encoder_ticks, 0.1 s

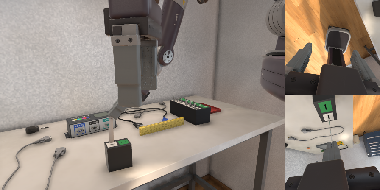R joints -6 28 44 91 136 29 17, 530 -66 173, 55 40 -74, -59 81 0, 0. L joints -8 12 17 114 0 37 8, 388 143 292, 0 0 -100, 0 -100 0, 94. Torso joints 858. Base. Camera 314 406 346, 26 -94 -23, -97 -26 -3
1984,2367,2549,3085,3592,2380,2240,0,1958,2179,2240,3348,2048,2472,2138,94,858,0,0,2048

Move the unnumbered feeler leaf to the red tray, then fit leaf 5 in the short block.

1985,2337,2520,3116,3550,2360,2285,0,1958,2180,2240,3347,2048,2472,2138,94,858,0,0,2048
